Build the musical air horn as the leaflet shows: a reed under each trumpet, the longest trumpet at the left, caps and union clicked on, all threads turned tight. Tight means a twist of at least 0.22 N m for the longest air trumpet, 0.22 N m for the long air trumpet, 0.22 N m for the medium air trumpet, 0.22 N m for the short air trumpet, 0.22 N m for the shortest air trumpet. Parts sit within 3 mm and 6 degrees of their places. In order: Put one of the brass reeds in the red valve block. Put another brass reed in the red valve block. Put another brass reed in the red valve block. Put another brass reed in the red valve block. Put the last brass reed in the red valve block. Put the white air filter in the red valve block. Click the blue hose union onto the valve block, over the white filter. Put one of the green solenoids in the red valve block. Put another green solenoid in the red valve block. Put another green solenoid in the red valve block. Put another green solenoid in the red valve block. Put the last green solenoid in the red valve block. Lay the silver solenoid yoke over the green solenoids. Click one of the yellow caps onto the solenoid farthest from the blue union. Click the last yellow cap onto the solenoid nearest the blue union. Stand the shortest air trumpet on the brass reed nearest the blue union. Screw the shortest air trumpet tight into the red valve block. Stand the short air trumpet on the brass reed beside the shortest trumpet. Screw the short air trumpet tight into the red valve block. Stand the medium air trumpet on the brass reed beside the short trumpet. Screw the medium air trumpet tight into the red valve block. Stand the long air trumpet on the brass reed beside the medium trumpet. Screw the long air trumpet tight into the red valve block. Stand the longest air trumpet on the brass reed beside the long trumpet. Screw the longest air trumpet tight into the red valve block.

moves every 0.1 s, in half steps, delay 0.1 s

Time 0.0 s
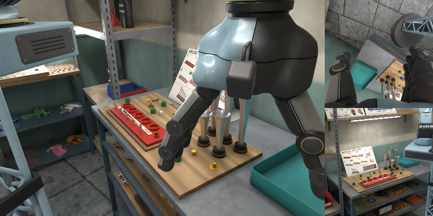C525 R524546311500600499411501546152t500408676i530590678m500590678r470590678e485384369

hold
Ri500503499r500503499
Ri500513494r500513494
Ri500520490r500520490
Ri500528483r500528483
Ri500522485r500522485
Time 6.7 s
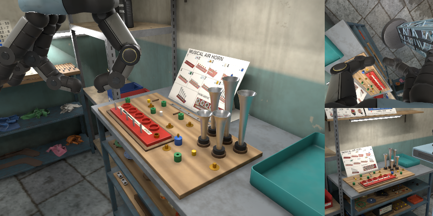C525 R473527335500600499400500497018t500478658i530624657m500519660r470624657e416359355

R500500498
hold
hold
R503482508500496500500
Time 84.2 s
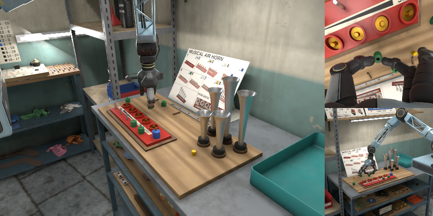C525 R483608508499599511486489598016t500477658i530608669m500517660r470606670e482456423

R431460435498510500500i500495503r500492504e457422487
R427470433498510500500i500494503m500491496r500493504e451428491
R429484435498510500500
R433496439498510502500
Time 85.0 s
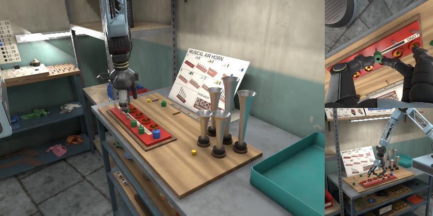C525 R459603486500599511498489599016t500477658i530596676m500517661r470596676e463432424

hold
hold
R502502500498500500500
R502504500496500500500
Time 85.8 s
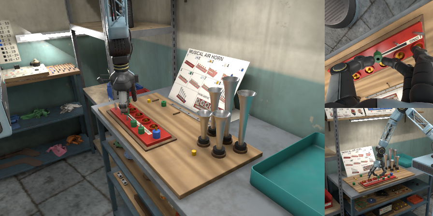C525 R459605486499600508498492600016t500477658i530596676m500517661r470596676e465435425

R500528500
R500532500
R500528498
R500520500
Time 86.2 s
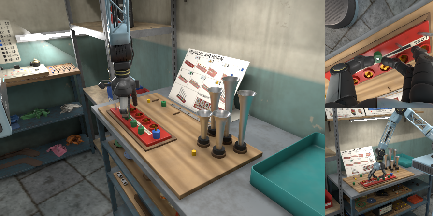C525 R459612486499600508498492600016t500477658i530596676m500517661r470596676e465439429

R500510500
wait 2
Rt500503499m500495498
R500500500t500500501m500499500
Rt500499500m500501500
R500498500
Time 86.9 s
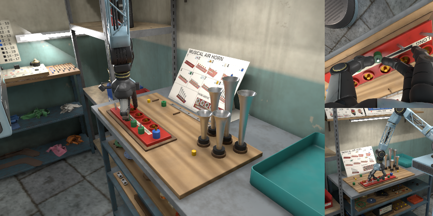C525 R459613486499600508498492600016t500477658i530596676m500517661r470596676e465440430

R502488500t500498500m500502500
R504476506t500498500i500504498m500503500r500504498
R517470519t500495500i500516491m500507500r500516491
R533470536500502500500t500493500i500517490m500509500r500519489e528506476
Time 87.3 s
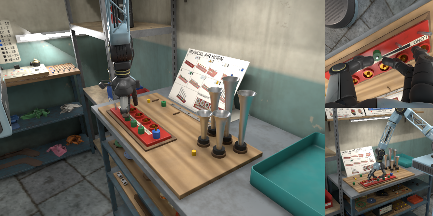C525 R461609488499600508498492600022t500475658i530601674m500520661r470601674e466438427

R550476555498504500500t500495500i500516490m500507499r500518488e537522481
R563484568496506500500t500498500i500515489r500514489e538538493
R568492575496506500500i500512491r500510492e532550506
R568496579496506498500r500507495e527554514
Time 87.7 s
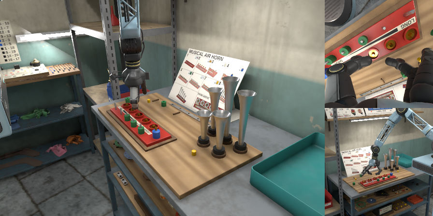C525 R471605499499600506501494600033t500470658i530619662m500527660r470619661e472442425

R570502577496508498500i500503497
R570506577496508498500i500501499r500501499
R570512575498508498500i500502498
R566516575498506498500
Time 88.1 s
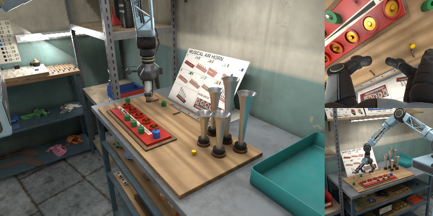C525 R488606518499600502507498600033t500470658i530622659m500527660r470624658e478459431

R561524570498506498500
R555532562498504498500
R537534541500504498500
R520532523
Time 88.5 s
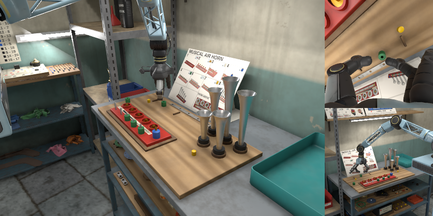C525 R498611529499600500511501599033t500470658i530622659m500527660r470624657e478472437

R509518509
hold
hold
hold
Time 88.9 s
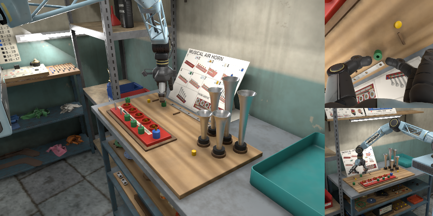C525 R500614531500600500511500599033t500470658i530622659m500527660r470624657e478478440

R500514498t500504500m500497500e506512498
R500526498t500505500m500495500
R500524498t500505500
R500512500t500504500m500495500
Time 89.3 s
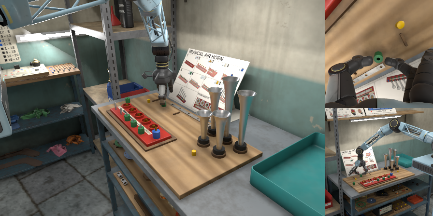C525 R500618531500600500511500599027t500474658i530622659m500524660r470624657e478480440

Rm500495500
Rt500498500m500495500
Rm500495500
Rt500500499i500502498m500499499
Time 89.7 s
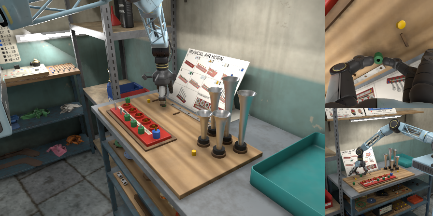C525 R500619531500600500511500599021t500475658i530622659m500519660r470624657e478481440

Rt500504498i500499500m500497498r500495504
Rt500506498i500495504m500495497r500493506
Ri500493506r500492506
R500498500i500496503m500496499r500492506
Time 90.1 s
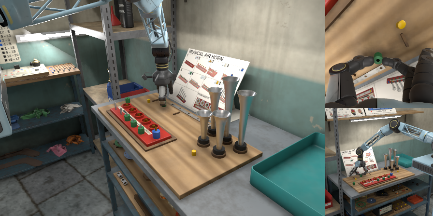C525 R500619531500600500511500599018t500476657i530616664m500518659r470619661e478481440

R500484500t500503499r500492506
R496466496i500501499r500494504
R483452489t500503499i500499500m500495498r500494504
R468448480t500504499i500497502r500494504
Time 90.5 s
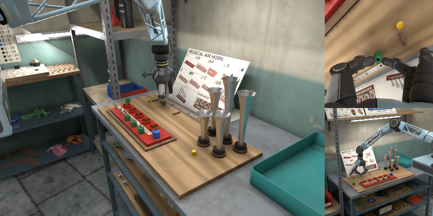C525 R499613530500600501511499599017t500477658i530613666m500517660r470610668e478475439

R450448468t500505498i500494504m500494497r500493504
R431452457i500492505m500493497r500492505
R420458450t500506498i500493505m500492497r500492504e480422477
R416466448i500493504r500493504e478430479
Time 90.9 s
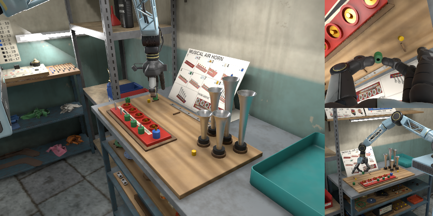C525 R487604523501600501511499599016t500477658i530607670m500517660r470602673e475463435

R414476446e475434484
R412480446i500498501m500492496r500496502e469440490
R410488446i500498501e466446494
R412494446e464454499
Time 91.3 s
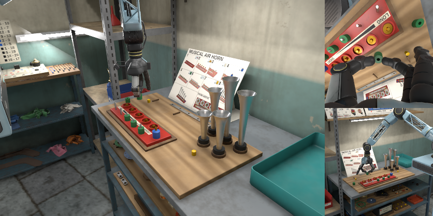C525 R467599511501600501511499599016t500478658i530602674m500517661r470596676e467444432

R418504450e464464505
R429512455t500505497i500498501r500499500e469476510
R450520468e479492514
R471522482
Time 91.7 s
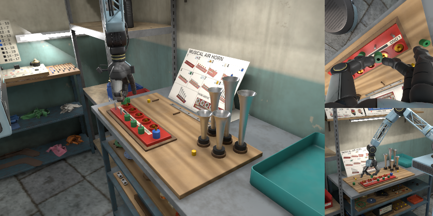C525 R452601502501600501511499599016t500478658i530599675m500517661r470594676e460438433

R487516491
hold
hold
hold
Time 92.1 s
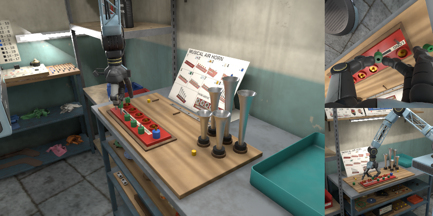C525 R450603500500600501511499599016t500478658i530599675m500517661r470594676e460439435

R500502500
R500504500502498500500
R500508500504498500500
R500512500
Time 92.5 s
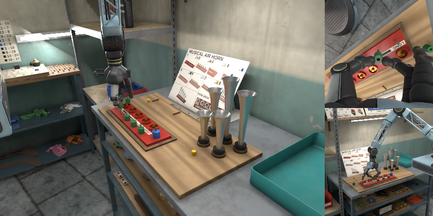C525 R450604501500600502510498599016t500478658i530599675m500517661r470594676e460439435

R500518500
R502524500
R502528498
R500528500
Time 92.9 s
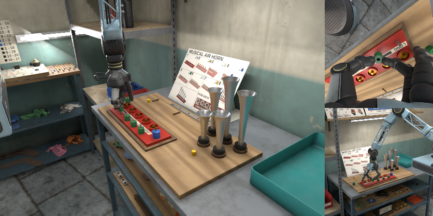C525 R450609501500600502510498599016t500478658i530599675m500517661r470594676e460442437

R500526500
R500520500
R500510500
hold
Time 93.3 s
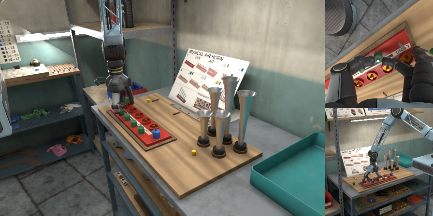C525 R450613501500600503511497599016t500478658i530599675m500517660r470596676e459445440

R500504500500500500500
hold
hold
R500502500t500504499i500499500m500493497
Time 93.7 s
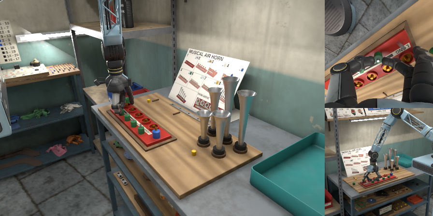C525 R450613501501600503511497599016t500478658i530598675m500517660r470595675e459445440

Rt500501500m500498499r500499500
Rt500499500i500501500m500501500r500500501
R500498500i500501500r500501500
R500488502t500498500m500502500r500499500
R500478506r500500499
R500472524498502500500t500497500i500506497m500505500r500507497
R501474544t500494500i500514491m500507500r500518490
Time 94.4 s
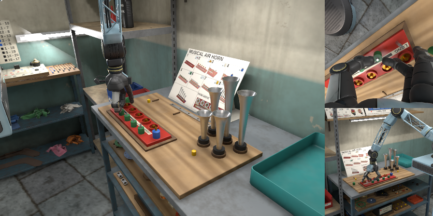C525 R450610502500600503511497599020t500476658i530599675m500519660r470596675e459443439

R501480570498504500500i500518488m500508500r500517490e507524512
R502488588500506500500i500516488m500505500r500516489
R503494598500508500500i500512490r500512491
R501502600498508500500i500508494r500509493
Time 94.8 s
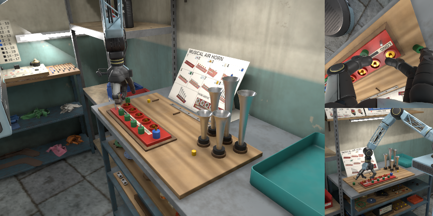C525 R451606517500600502515498599032t500471658i530618663m500527660r470616664e459450443

R499508600498508500500i500505496r500506495
R503516596500510500500r500504497
R502522588502508500500r500503498
R501528576502506498500
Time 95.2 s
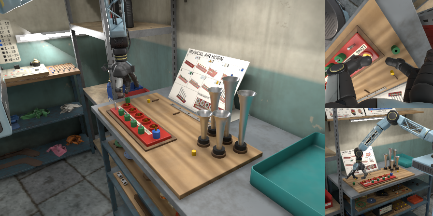C525 R451608538500600500521500598034t500470658i530625657m500527660r470624657e456464453

R502530554502504498500
R500530530
R503518512
hold
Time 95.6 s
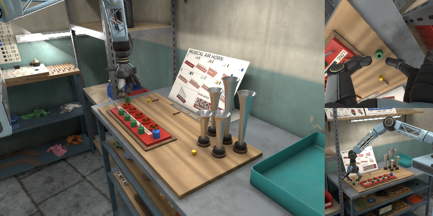C525 R451614548500600499524501597034t500470658i530625657m500527660r470625657e453473458

hold
hold
R500512498t500502500m500498500e508512499
R500522498t500505500m500495500e506520504
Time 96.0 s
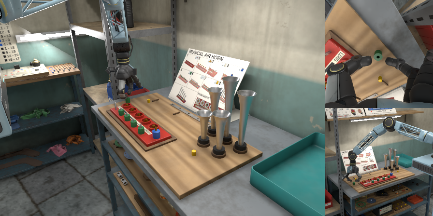C525 R451615549500600500524500597034t500470658i530625657m500527660r470625657e454474458

R502522498t500505500m500495500
R500512500t500504500m500495500
R500506498t500503500m500495500
Rt500503500m500495500
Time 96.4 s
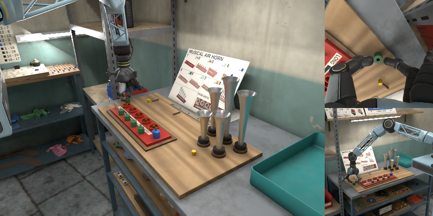C525 R451618548500600500524500597024t500475658i530625657m500522660r470625657e454476459

Rt500503500m500495500
Rt500499499m500498499
Rt500501498i500498501m500496497r500498502
Rt500503497i500494505m500493496r500494505
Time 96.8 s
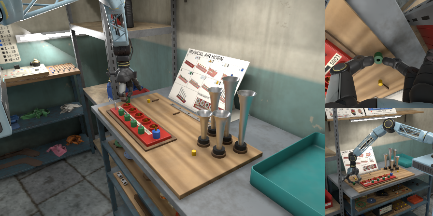C525 R451619548500600500524500597020t500475658i530624658m500518660r470625657e454476459

Ri500493506r500492507
R500496500t500504499i500492506m500494498r500492506
R500484500t500503500i500492506m500496499r500492506
R498468496i500492506r500495504
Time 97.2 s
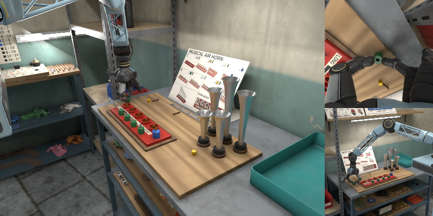C525 R451617548500600500524500597017t500476658i530614665m500517659r470615665e454475458

R495452484t500505498i500492505m500495498r500493505
R492442469i500492505m500494498
R486442449t500506497i500493504m500493497r500497502
R481446431i500492504m500492497r500496502
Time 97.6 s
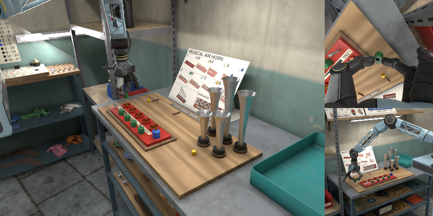C525 R450608544501600501523499597017t500477658i530606670m500517660r470609670e454467455

R476454418i500493504r500496503
R474464412i500493503r500495503e505428456
R474480414i500494503r500496502
R476492420r500500499
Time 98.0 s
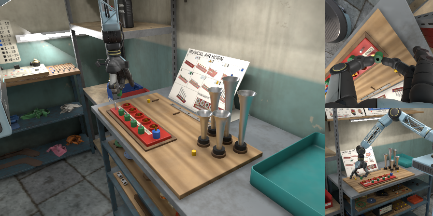C525 R444599524501600501523498597016t500477658i530597675m500517660r470603673e454446445

R484506441r500499500
R489516463r500496502
R495516482r500494503
hold
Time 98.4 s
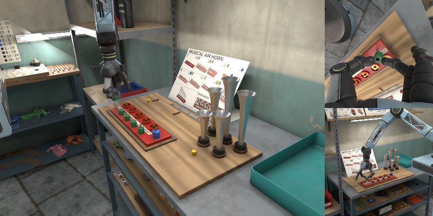C525 R441601515500600501523499597016t500477658i530595676m500517660r470600674e453442443

R500498500r500496502
Rr500496501
hold
hold
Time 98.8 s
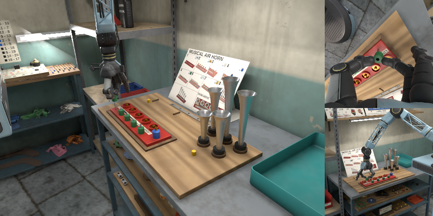C525 R441601515500600500524499597016t500477658i530595676m500517660r470595676e453442443

R500500500496500500500
hold
R500502500496500500500
R500500500496500500500
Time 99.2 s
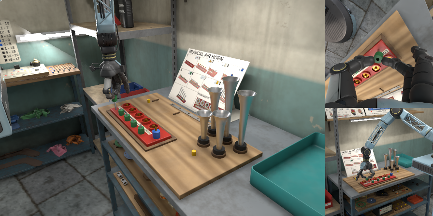C525 R441602515500600498524502597016t500477658i530595676m500517660r470594676e453444443

R500500500494500500500
R502500500494500500500
R500500500496500500500
R500500500496500500500
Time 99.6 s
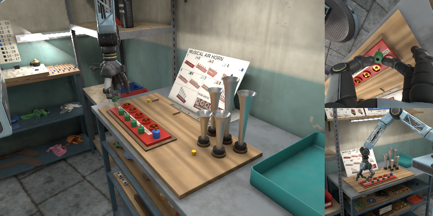C525 R442602515500600494524506597016t500477658i530595676m500517660r470594676e454445444

R500500500496500500500
R500500500494500500500
R500500500494500500500
R500502502496500500500
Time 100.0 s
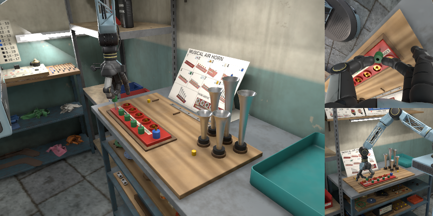C525 R441602515499600490524509597016t500477658i530595676m500517660r470594676e454447445

R500502502496500500500
R500500500494500500500
R500500500
R500500500496500502500
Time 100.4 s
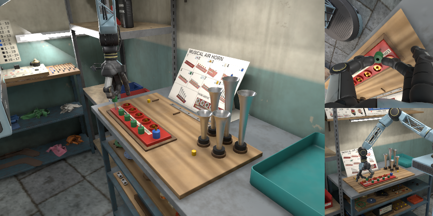C525 R442602515499599487524513596016t500477658i530595676m500517660r470594676e454449446

R500502500494500502500
R502504500
R500508500498500500500
R500512500498500498500
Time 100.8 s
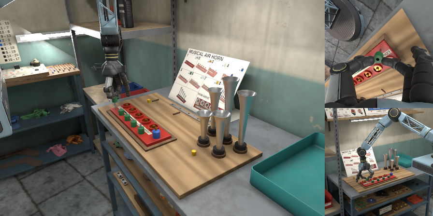C525 R442603516498599485523515596016t500477658i530595676m500517660r470594676e454451447

R500520500
R500528500
R500534500
R500534500
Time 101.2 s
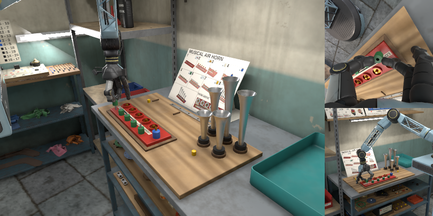C525 R441608515499599483524516596016t500477658i530595676m500517660r470594676e454454449

R500530500
R500522498
R500512498
hold
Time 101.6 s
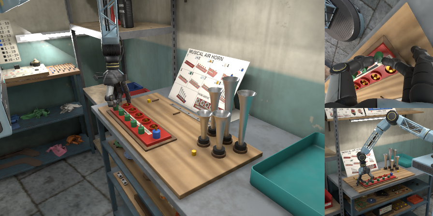C525 R442614515499599484524516596017t500477658i530595676m500517660r470595676e454458452

hold
Rt500503499m500496499
R500500500t500500501m500499500
Rt500499500m500501500
R500498500
R502488500t500498500m500502500
R508476497i500502499m500502500r500502499e513488485
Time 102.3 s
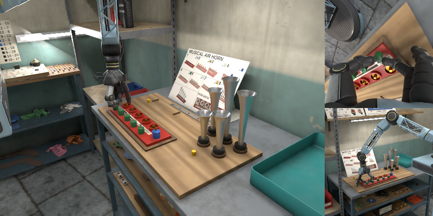C525 R442613516499599484524516596019t500476658i530595676m500518660r470594676e454457451

R530470494502492500500t500496500i500510495m500506500r500510495e522484476
R553472490502480502500t500497500i500518490r500516492e530486472
R572478491504462502500t500499500i500519488r500521488e538492467
R582486490504446502500i500516489m500502500r500515490
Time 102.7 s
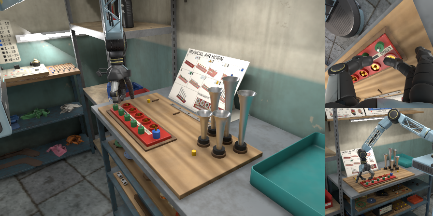C525 R452607514501599486509514599027t500473658i530610668m500523660r470610668e460454445

R583492486506440502500i500513490r500513490
R579494488506440502500i500509493r500508493
R575496489506440502500r500506495
R572500491506440502500i500503498
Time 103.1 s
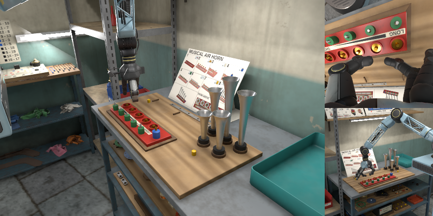C525 R469606512505599491464510593027t500473658i530623658m500524660r470623658e470455436

R571502489506440502500r500502499e553516454
R571502489504438504500
R571504489504438504500
R569504489504440504500i500501499
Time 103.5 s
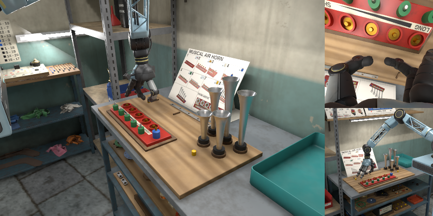C525 R484606510505600497427506568027t500473658i530624658m500524660r470625657e482459426

R567506489504440506500
R570506491504440506500
R570508491502440506500e551550450
R570508491502440506500
